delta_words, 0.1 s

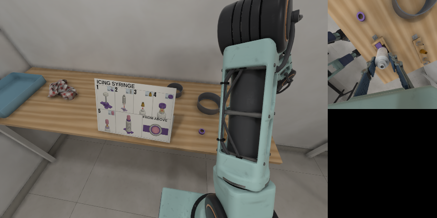R 393 566 401, 0 100 0, 43 0 90, 43. Base. Camera 700, 0 76 65, 100 0 0

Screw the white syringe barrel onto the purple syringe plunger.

R down 1 cw 28 close 9 B500500500
